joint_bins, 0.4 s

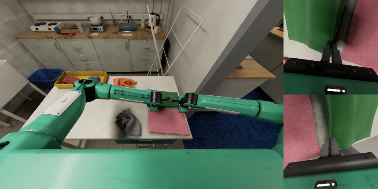R joints 65 60 -97 120 -137 65 -18, 511 -279 882, 36 0 -93, 93 1 36, 5. L joints 70 8 -101 96 48 -81 6, 519 -81 880, 34 0 -94, -94 0 -34, 6. Torso joints 733. Base. Head 0 52. Camera 130 -2 1517, 62 0 -79, 0 -100 0

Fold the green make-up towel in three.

128 128 128 128 128 127 128 45 128 128 128 128 128 128 128 46 128 128 128 128 128 128
